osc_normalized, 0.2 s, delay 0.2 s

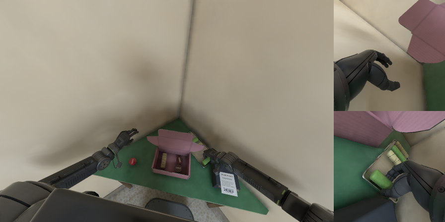R 441 -202 22, 3 -13 -99, 73 68 -7, 27, tips 12 19 105, 20 59 105, 5 59 106, -8 34 55, -18 33 50. L 430 271 181, 74 -23 -64, -53 39 -75, 50, tips 13 -8 104, 20 -70 105, 6 -71 105, -8 -34 55, -18 -33 50. Base. Camera 130 15 770, 67 13 -73, 19 -98 0

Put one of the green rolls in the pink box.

[0.002, 0.004, 0.023, 0.000, 0.000, 0.000, 0.73, 0.005, 0.028, -0.007, -0.006, 0.011, 0.001, 0.000, 0.001, -0.005, 0.000, 0.000, -0.008, 0.000, 0.000, 0.000, 0.000, 0.000, 0.000, 0.000, 0.000, 0.000, -0.25, 0.000, 0.000, 0.000, 0.000, 0.000, 0.000, 0.000, 0.000, 0.000, 0.000, 0.000, 0.000, 0.000, 0.000, 0.000, 0.000, 0.000, 0.000]
